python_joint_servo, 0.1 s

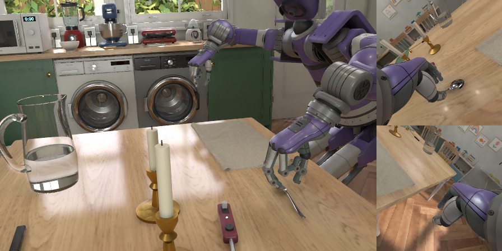R joints 134 60 -87 132 -112 70 -126, 490 -131 118, 3 1 -100, 93 38 3, 15, tips 15 26 125, 15 68 126, 7 44 75, -10 40 66. L joints 83 94 -53 76 108 -48 -23, 482 603 47, 0 0 -100, -100 0 0, 30, tips 15 -25 124, 24 -69 125, 6 -70 125, -10 -41 65. Torso joints 244. Camera 794 1202 375, -17 -94 -30, -98 19 -4
right.servo_j([2.330, 1.055, -1.511, 2.299, -1.959, 1.219, -2.199])
right.gripper.move(0.015)
right.move_thumb(0.015, 0.026, 0.125)
right.move_index(0.015, 0.068, 0.126)
right.move_middle(0.007, 0.044, 0.075)
right.move_ring(-0.010, 0.040, 0.066)
left.servo_j([1.453, 1.639, -0.934, 1.328, 1.887, -0.845, -0.398])
left.gripper.move(0.030)
left.move_thumb(0.015, -0.025, 0.124)
left.move_index(0.024, -0.069, 0.125)
left.move_middle(0.006, -0.070, 0.125)
left.move_ring(-0.010, -0.041, 0.065)
torso.move(0.244)

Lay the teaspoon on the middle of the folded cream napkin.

right.servo_j([2.331, 1.054, -1.512, 2.300, -1.960, 1.221, -2.198])
right.move_thumb(0.015, 0.026, 0.124)
right.move_index(0.015, 0.068, 0.125)
right.move_middle(0.007, 0.043, 0.074)
left.servo_j([1.454, 1.640, -0.933, 1.329, 1.886, -0.846, -0.396])
left.gripper.move(0.024)
left.move_thumb(0.015, -0.030, 0.123)
left.move_index(0.024, -0.066, 0.125)
left.move_middle(0.006, -0.067, 0.124)
left.move_ring(-0.010, -0.041, 0.063)
